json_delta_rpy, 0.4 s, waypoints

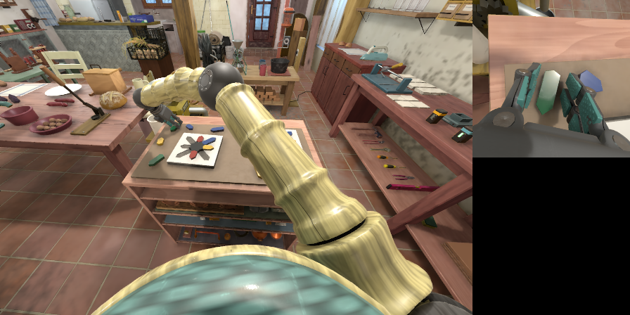R 961 219 48, 44 -29 -85, -55 -84 1, 46. Head -9 45. Camera 131 -12 553, 70 -11 -71, -15 -99 0

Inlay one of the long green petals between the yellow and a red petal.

{"arm": {"position": {"x": 0.3, "y": -0.1, "z": -0.1}, "grip": 0.07}}
